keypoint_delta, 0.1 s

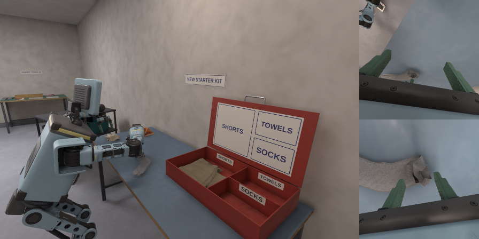R -343 658 1430, 1 99 17, -61 -13 78, 60. L -663 529 1582, 29 95 -13, 43 -1 90, 110. Base. Camera 1561, 0 26 97, 100 -1 0

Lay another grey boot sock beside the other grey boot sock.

R475495527518492477518512479 L500500500500499500500499500 B500500500
